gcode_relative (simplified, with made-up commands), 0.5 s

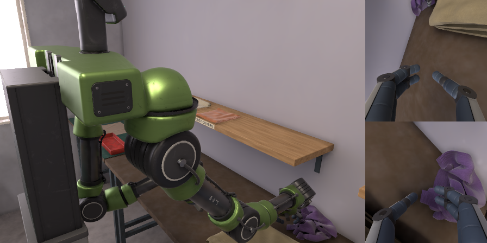R 743 -103 825, 55 15 -82, 69 -64 34, 33, tips 0 -26 146, 12 25 147, -12 25 147. L 506 126 883, 81 -2 -59, -57 -30 -77, 24, tips 0 21 146, 12 -20 146, -12 -20 146. Base. Camera -175 -680 1607, 53 78 -33, 83 -56 0

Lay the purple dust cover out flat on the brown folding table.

T1 G91 G1 X-0.4 Y0.2 Z-13.7 A-1.8 B4.8 C-1.0 S33.4
T2 G91 G1 X0.0 Y0.0 Z0.0 A0.0 B0.0 C0.0 S24.1
